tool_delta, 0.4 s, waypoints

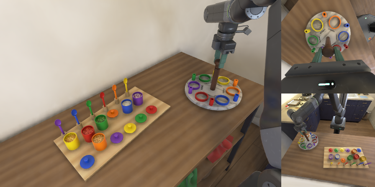R 335 453 737, 0 100 0, 12 0 -99, 38. Base. Camera 631, -4 64 77, 100 7 0

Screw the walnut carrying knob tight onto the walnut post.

R501501499500500595462 B499500500
